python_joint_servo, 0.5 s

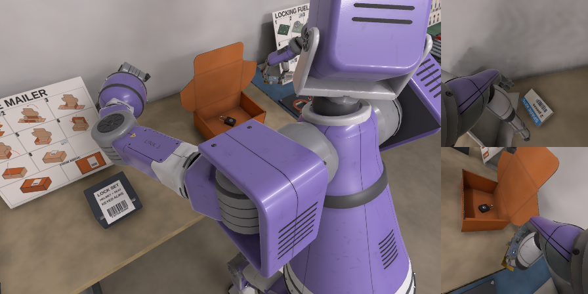R joints 49 50 -2 101 71 -89 -33, 494 -339 956, 1 -10 -100, 69 72 -6, 34, tips 15 25 124, 20 74 125, 3 74 125, -13 69 122. L joints 99 26 -80 56 38 -76 67, 687 261 895, -8 13 -99, -83 -56 -1, 96, tips 15 12 123, 21 -105 124, 4 -106 126, -13 -107 122. Torso joints 438. Base. Camera -55 336 1520, 51 -39 -77, -57 -82 3
right.servo_j([0.862, 0.879, -0.039, 1.757, 1.237, -1.552, -0.577])
right.gripper.move(0.034)
right.move_thumb(0.015, 0.025, 0.124)
right.move_index(0.020, 0.074, 0.125)
right.move_middle(0.003, 0.074, 0.125)
right.move_ring(-0.013, 0.069, 0.122)
left.servo_j([1.728, 0.453, -1.397, 0.970, 0.671, -1.326, 1.169])
left.gripper.move(0.096)
left.move_thumb(0.015, 0.012, 0.123)
left.move_index(0.021, -0.105, 0.124)
left.move_middle(0.004, -0.106, 0.126)
left.move_ring(-0.013, -0.107, 0.122)
torso.move(0.438)
base.move(0.000, 0.000, 0.000)

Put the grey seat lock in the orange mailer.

right.servo_j([0.888, 0.718, -0.210, 2.225, 0.876, -1.696, 0.169])
right.gripper.move(0.019)
right.move_thumb(0.018, 0.054, 0.113)
right.move_index(0.020, 0.055, 0.121)
right.move_middle(0.004, 0.064, 0.122)
right.move_ring(-0.013, 0.070, 0.122)
left.servo_j([1.727, 0.452, -1.398, 0.969, 0.670, -1.325, 1.170])
left.move_middle(0.004, -0.106, 0.125)
